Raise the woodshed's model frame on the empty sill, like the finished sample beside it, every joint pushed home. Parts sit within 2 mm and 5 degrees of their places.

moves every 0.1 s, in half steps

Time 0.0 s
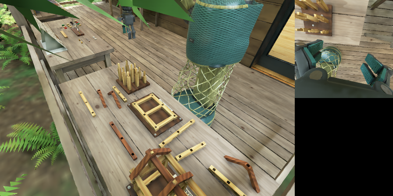C544 R460617537500600500457500590112e510498628

hold
B501500505
B505500518
R501500497 B509500535
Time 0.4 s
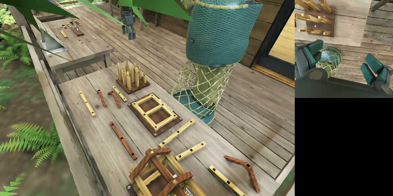C544 R461616531500600500454500589112e508498625

R498502492 B512501550
R501502493 B515501561
B516501565
B516501564
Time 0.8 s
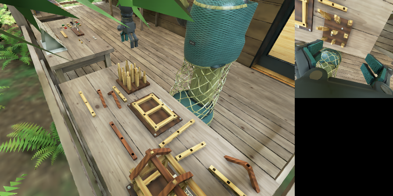C544 R466617498500600500438500579112e495498601

B515501559
B512501547
B508500532
R501498504 B504500515
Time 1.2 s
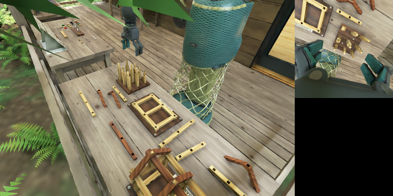C544 R472617477500600501429499571112e489498579

R499498506
hold
hold
hold
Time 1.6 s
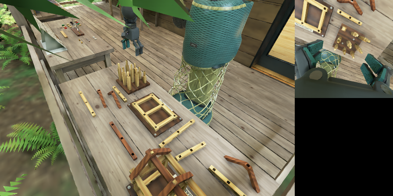C544 R472617476500600500429500570112e488498578

hold
hold
R503512497500502500460
R508528490500504500460
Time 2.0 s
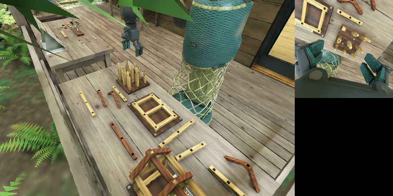C544 R473619476500600500430500571101e488498577

R515552482500510500460
R520570479500512500460
R520574481500512500477e499514441
R515566484498512500500e497514451
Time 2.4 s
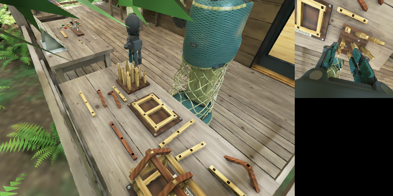C544 R476633472500600501436499577046e489500566

R507548492498508500500e499512466
R502528500e498508482
R502512500e499502494
Re500500498
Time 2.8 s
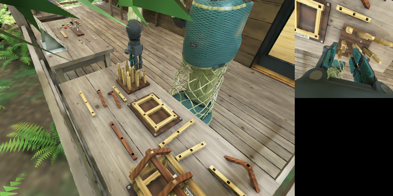C544 R477639471500600500438500578046e488502561

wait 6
R502498500
hold
hold
hold
R500512498500502502492
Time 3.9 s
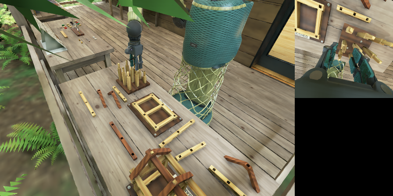C544 R477638471500600500438500578046e488502561

R500528498
R500552498e486520472
R500570500
R498572500
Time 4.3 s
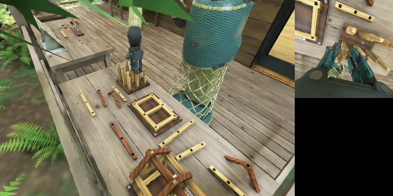C544 R477647471499600500438499579038e487505554

R500562500
R504542499
R502526500
hold
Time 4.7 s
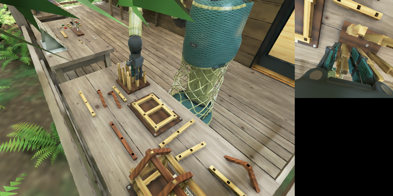C544 R477659471499600500438499579038e486509548

hold
R500498500
R500500500500500500473
hold
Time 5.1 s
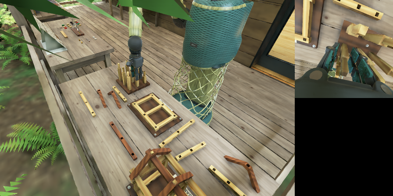C544 R477659471499600500438499579037e486509547

hold
hold
hold
hold
R500482500
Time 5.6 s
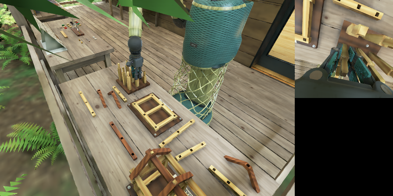C544 R477659471499600500438499579019e486509547

R502464500
R510446490e508482527
R522440477
R540450450
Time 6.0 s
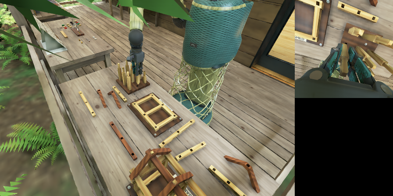C544 R480648467499600500439499579019e488505552

R558468430
R570482417500502500500e536502439
R573488414e533508437
R571492415
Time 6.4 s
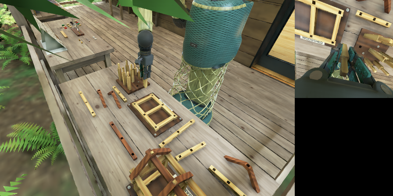C544 R493644452498600500439499579019e496505540

R571492415
R571492415
R571492415e537518436
R571492415e536522439
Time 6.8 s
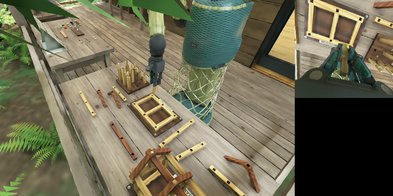C544 R510642431498600500439499579019e506508525

R570492417500502498500e542522440
R572492417e544524439
R571492415e546526441
R569496415e546530441
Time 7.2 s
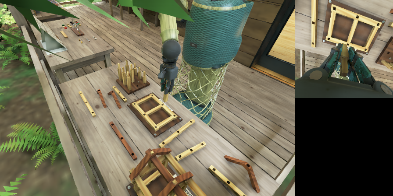C544 R525641412499600501440499580019e515513512

R568502417498502500500e544534441
R555516433e537536447
R542530450e527536455
R523534474
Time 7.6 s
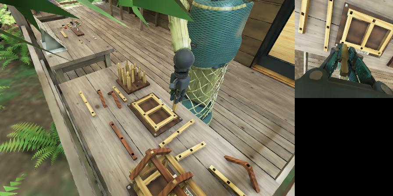C544 R536645398499600500441499580019e524521500

R506528490
R500516500
hold
hold
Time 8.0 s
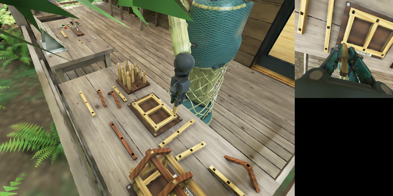C544 R537648398499600500440499580019e524524497

hold
R500508502
R500516502500498500500
R500520502
